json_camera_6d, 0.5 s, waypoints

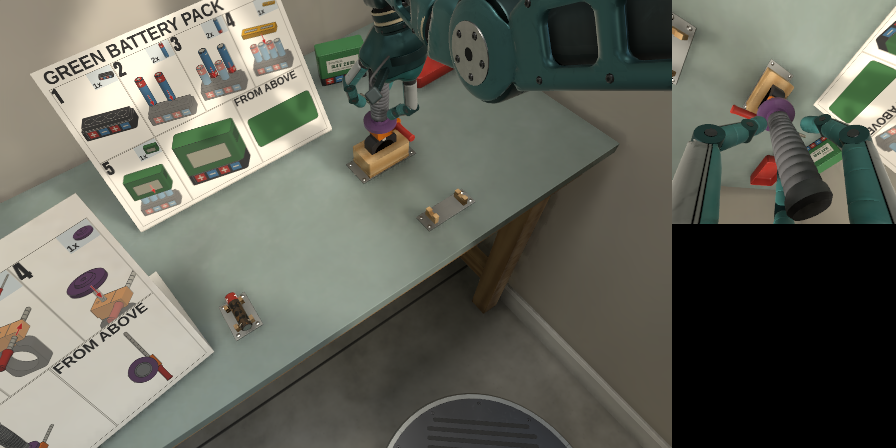R 73 -208 730, -9 34 94, -62 -76 22, 46, tips 0 -32 152, 27 16 152, -27 16 153. Base. Camera 650, -10 -55 -83
{"arm": {"position": [0.073, -0.208, 0.730], "rotation": [-0.781, 0.561, -0.275, -0.619, -0.755, 0.217], "gripper": 0.046, "thumb": [0.000, -0.032, 0.152], "index": [0.027, 0.016, 0.152], "middle": [-0.027, 0.016, 0.153]}, "base": [0.000, 0.000, 0.000]}

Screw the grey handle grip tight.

{"arm": {"position": [0.071, -0.208, 0.730], "rotation": [0.195, 0.807, -0.557, -0.963, 0.051, -0.264], "gripper": 0.047, "thumb": [0.000, -0.032, 0.152], "index": [0.027, 0.016, 0.152], "middle": [-0.027, 0.016, 0.153]}, "base": [0.000, 0.000, 0.000]}
